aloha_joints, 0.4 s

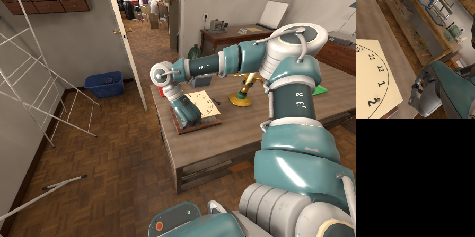R joints 113 40 -116 109 -57 107 31, 391 -174 960, -2 1 -100, -85 -53 1, 4, tips 18 33 106, 18 59 108, 6 45 63, -10 42 56, -22 41 51. Torso joints 639. Base. Head -20 50. Camera 125 -29 1356, 60 -22 -77, -34 -94 0
[1.972, 0.700, -2.033, 1.895, -0.993, 1.860, 0.533, 0.04, 0.018, 0.033, 0.106, 0.018, 0.059, 0.108, 0.006, 0.045, 0.063, -0.010, 0.042, 0.056, -0.022, 0.041, 0.051, 0.639, 0.000, 0.000, 0.000, -0.348, 0.874]

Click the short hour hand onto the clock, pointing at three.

[1.957, 0.721, -2.073, 1.487, -0.905, 1.942, 0.523, 0.00, 0.018, 0.038, 0.104, 0.019, 0.052, 0.105, 0.006, 0.045, 0.063, -0.010, 0.042, 0.056, -0.021, 0.041, 0.051, 0.640, 0.000, 0.000, 0.000, -0.347, 0.873]
